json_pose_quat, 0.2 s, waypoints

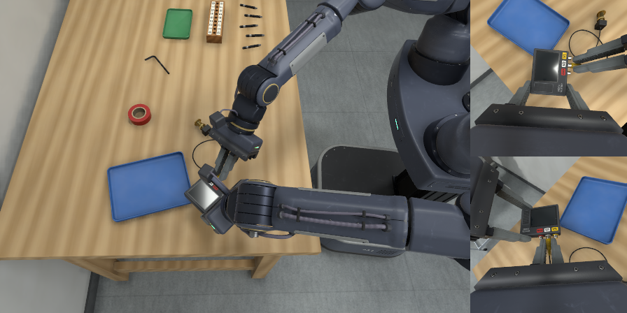R 633 279 86, 29 58 -76, 80 -58 -14, 9. L 627 358 83, 33 -27 -90, -62 -79 1, 69. Camera 583 592 775, 3 -46 -89, -99 -11 3
{"right": {"position": [0.633, 0.279, 0.086], "rotation": [0.212, -0.846, -0.406, -0.273], "gripper": 0.009}, "left": {"position": [0.627, 0.358, 0.083], "rotation": [0.076, 0.922, -0.318, 0.207], "gripper": 0.069}}

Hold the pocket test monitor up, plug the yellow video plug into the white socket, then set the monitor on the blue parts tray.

{"right": {"position": [0.632, 0.280, 0.086], "rotation": [0.216, -0.846, -0.404, -0.273], "gripper": 0.024}, "left": {"position": [0.628, 0.358, 0.082], "gripper": 0.060}}
